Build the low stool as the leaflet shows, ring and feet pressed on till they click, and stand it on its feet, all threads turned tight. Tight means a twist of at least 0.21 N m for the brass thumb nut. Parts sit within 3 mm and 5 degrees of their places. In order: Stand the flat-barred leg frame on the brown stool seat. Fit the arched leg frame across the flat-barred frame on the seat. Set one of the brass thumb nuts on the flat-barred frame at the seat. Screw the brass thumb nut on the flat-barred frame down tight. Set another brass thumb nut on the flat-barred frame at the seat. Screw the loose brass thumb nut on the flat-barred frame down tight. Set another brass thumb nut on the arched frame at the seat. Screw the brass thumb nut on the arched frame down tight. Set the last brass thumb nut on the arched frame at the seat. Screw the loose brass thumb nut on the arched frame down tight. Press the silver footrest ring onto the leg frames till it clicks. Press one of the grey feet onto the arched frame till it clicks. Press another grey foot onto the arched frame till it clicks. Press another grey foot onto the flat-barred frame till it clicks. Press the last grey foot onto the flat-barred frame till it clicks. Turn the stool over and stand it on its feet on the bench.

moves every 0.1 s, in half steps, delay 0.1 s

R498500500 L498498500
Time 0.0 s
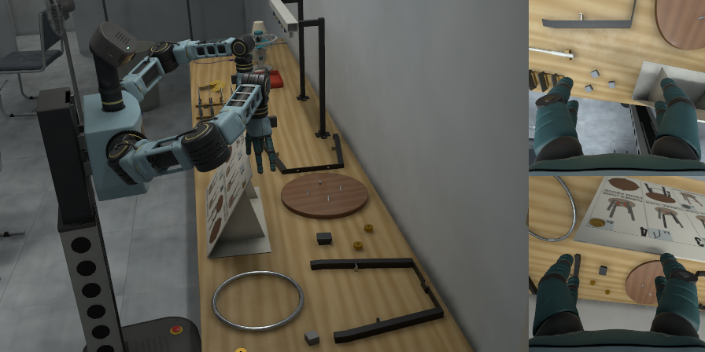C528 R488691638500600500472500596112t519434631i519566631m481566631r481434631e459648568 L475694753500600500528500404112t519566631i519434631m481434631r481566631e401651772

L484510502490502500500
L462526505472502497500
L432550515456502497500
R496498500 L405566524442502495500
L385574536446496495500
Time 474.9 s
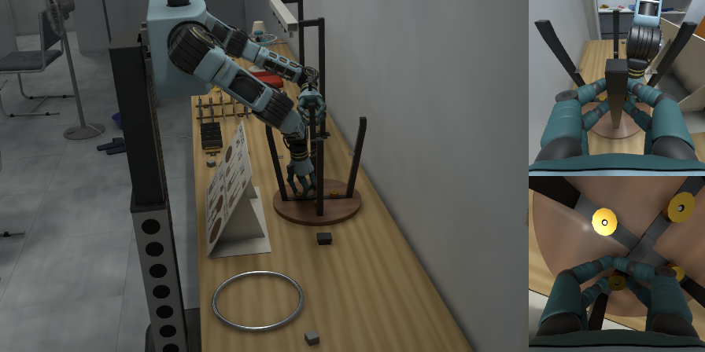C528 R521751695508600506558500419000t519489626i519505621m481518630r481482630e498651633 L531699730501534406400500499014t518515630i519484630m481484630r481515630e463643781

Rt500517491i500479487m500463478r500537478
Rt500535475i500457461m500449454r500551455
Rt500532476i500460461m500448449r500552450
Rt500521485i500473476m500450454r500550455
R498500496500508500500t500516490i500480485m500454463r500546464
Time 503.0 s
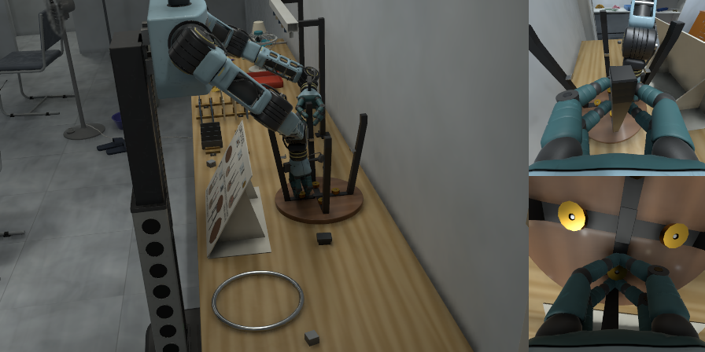C528 R519751694505600501530500405000t520500629i519507631m481501630r481494630e497652633 L529699729497534406400500503015t518516631i519484631m481486630r481518631e463643781

L495498492500504498500m500509498r500488497
Rt499503497i500488493m500491494r500509495 Lm500508498
R490498499t499489500i500502498m500507499r500496499 Lm500507498r500487496
Rt499479502i500514500m500520501r500485501
Rt499477503i500516501m500522502r500483502 Lm500506498r500486495
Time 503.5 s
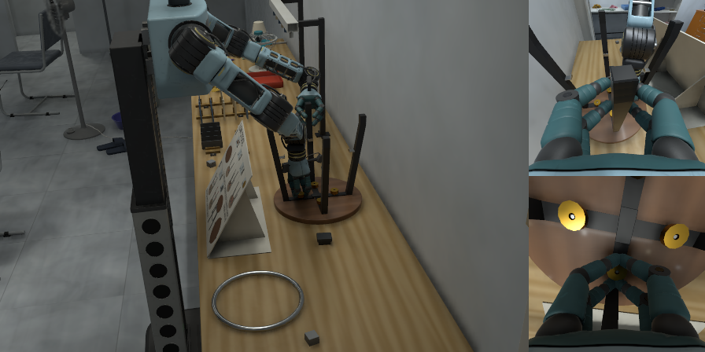C528 R518751694505600501530500405000t520496629i519508630m481502629r481493629e497652632 L529699729495534406400500505015t518516631i519484631m481487631r481518632e463643781

Rt499480502i500515501m500521502 L497498494500500500500r500486495
Rt499493500i500511500m500509501 Lm500506498r500486495
Rt500499500i500504500m500503500
Rt500503500i500499500r500499500
Rt500502500m500499500
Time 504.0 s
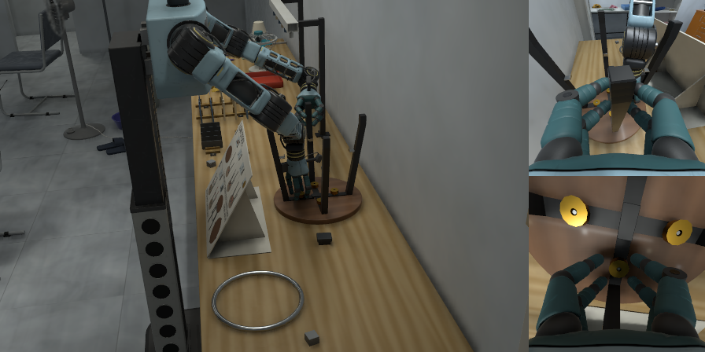C528 R517751694504600501530500405033t519476631i519526631m481523631r481478631e497652632 L528699729495534406400500505015t518516631i519484631m481485631r481517631e464643781

Lm500507498r500486495
R500500496
Ri500499500
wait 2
R510478499500506500500 Lt500504500i500496500m500502498r500491495
R522458500498514502500 Lt500506500i500495500m500499498r500493495
R540452500499526506500 Lt500508500i500492500m500496499r500497496
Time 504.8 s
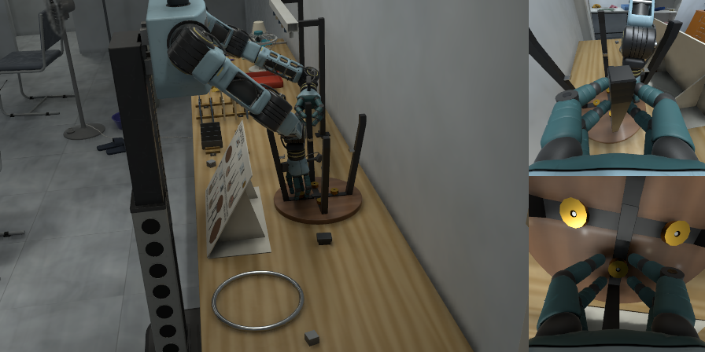C528 R518750694504600501529500404029t519477631i519523631m481523631r481477631e497652632 L528699729495534406400500505019t518518631i519483631m481484631r481516631e464643781

R553456502499534508500 Lt500504500i500495500m500496499
R544448501499528506500 Lt500507500i500492500m500490500r500504499
R530428503 L500496502t500505500i500495500m500491501r500504500
R518400500 L500488522t500506500i500494500m500491501r500508500
R514380498 L501482542r500509501
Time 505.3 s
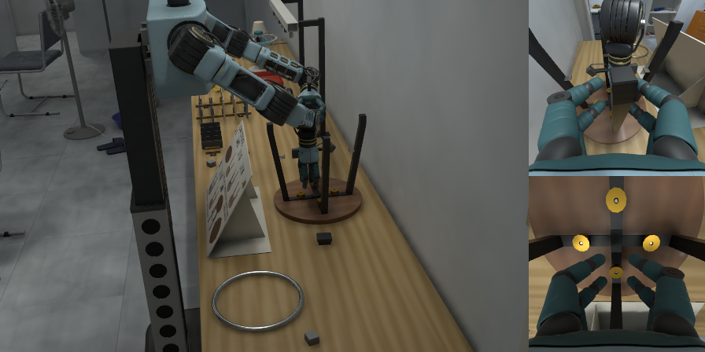C528 R526738694501600500513500401029t519477631i519523631m481523631r481477631e501648631 L529699729495534406400500505038t518527631i519473631m481474630r481520629e464643781

R512366499 L500474558r500508502
R510364499 L501474562r500506502
R510374499 L499480548i500499500
R508392499
R506426497
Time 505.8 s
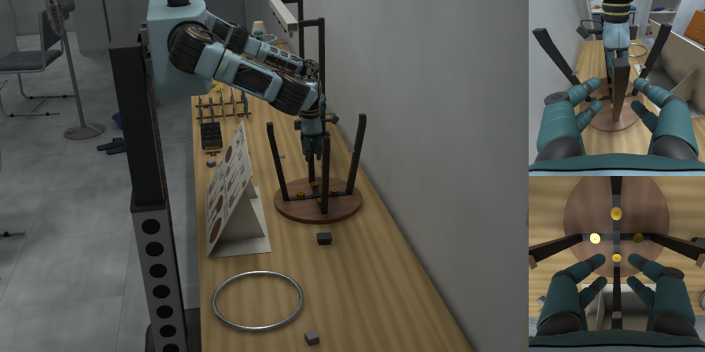C528 R528713695501600500512500401029t519477631i519523631m481523631r481477631e510638623 L529695740495534406400500505043t518530631i519470631m481471631r481529631e464640782

hold
hold
hold
R498498498
R498498498
Rt500498501i500502501m500502501r500498501
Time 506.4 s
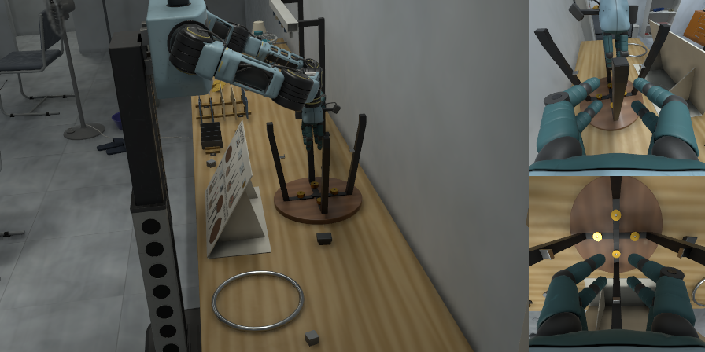C528 R529706695500600500512500401029t519477631i519523631m481523631r481477631e512634622 L529694741495534406400500505043t518530631i519470631m481471631r481530631e464640782

Rt500487503i500513503m500513503r500487503
Rt500472503i500528503m500528503r500472503
Rt500463500i500538500m500538500r500462500
Rt500469497i500533497m500533497r500467497
hold
hold
